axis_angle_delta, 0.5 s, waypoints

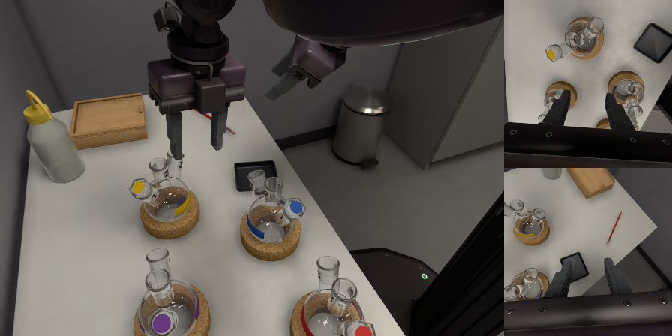R 400 94 244, 60 -10 -79, 17 -96 24, 46. L 454 267 222, 6 12 -99, -59 -80 -13, 50. Camera 237 575 542, 28 -65 -70, -92 -40 1

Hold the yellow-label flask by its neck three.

right position: -1.9 4.8 0.5; rotation: -0.27 -0.90 0.36 17.2
left position: 9.1 -6.6 -7.7; rotation: 0.78 0.29 -0.56 23.2
